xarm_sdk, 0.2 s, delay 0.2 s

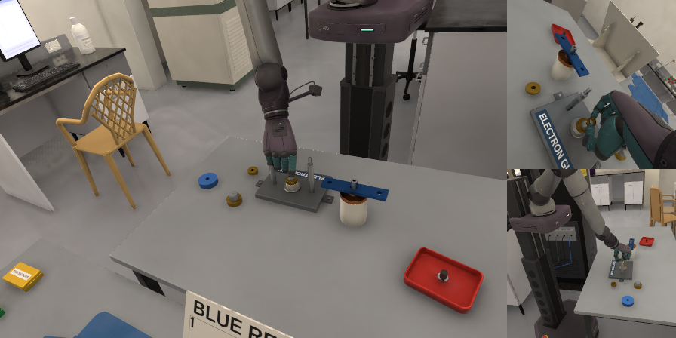R 498 40 67, 0 0 -100, 78 63 0, 5, tips 18 32 106, 18 60 108, 6 45 63, -10 43 56, -22 41 51. Base. Camera 1027 426 578, -58 -56 -60, -60 79 -15
arm.set_servo_cartesian([497.7, 40.4, 67.4, -179.8, 0.0, 128.8])
arm.set_gripper_position(49)
arm.move_thumb(17.8, 32.5, 106.1)
arm.move_index(18.0, 60.5, 107.6)
arm.move_middle(6.0, 45.5, 62.8)
arm.move_ring(-10.0, 43.0, 55.8)
arm.move_little(-21.7, 41.4, 50.8)
base.move(0.0, 0.0, 0.0)

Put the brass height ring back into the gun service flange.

arm.set_servo_cartesian([498.2, 40.8, 55.2, -179.9, 0.1, 128.8])
arm.set_gripper_position(0)
arm.move_thumb(17.9, 37.5, 104.1)
arm.move_index(18.7, 54.6, 105.0)
arm.move_middle(6.0, 45.5, 62.7)
arm.move_ring(-10.1, 43.3, 55.6)
arm.move_little(-21.3, 41.3, 50.9)
base.move(-0.1, 0.2, 0.0)
